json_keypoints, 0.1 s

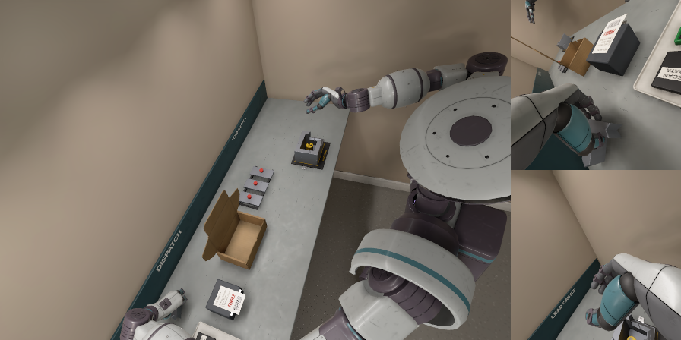R 613 -426 366, 71 45 -54, 53 -85 1, 43, tips 22 26 153, 34 90 154, 9 89 155. L 673 608 46, 34 7 -94, 6 99 10, 24, tips 24 -37 153, 34 -83 155, 8 -79 154. Base. Camera 89 480 1204, 48 -42 -77, -79 -59 -17
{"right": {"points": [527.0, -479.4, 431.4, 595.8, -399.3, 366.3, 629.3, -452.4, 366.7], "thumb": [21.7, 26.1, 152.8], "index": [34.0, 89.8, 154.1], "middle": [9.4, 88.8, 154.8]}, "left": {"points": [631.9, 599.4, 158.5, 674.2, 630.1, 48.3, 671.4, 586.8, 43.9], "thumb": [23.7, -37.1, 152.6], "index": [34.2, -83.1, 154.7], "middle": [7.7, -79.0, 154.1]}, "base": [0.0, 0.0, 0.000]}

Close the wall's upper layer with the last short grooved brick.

{"right": {"points": [525.5, -480.7, 430.9, 594.2, -400.4, 365.9, 627.9, -453.7, 366.2], "thumb": [21.7, 26.2, 152.8], "index": [34.1, 89.7, 154.1]}, "left": {"points": [628.8, 597.1, 189.3, 671.2, 621.0, 78.7, 669.3, 592.6, 75.6], "thumb": [23.7, -67.2, 141.5], "index": [31.0, -64.0, 148.8], "middle": [7.7, -65.1, 148.0]}, "base": [-0.1, -0.1, 0.000]}
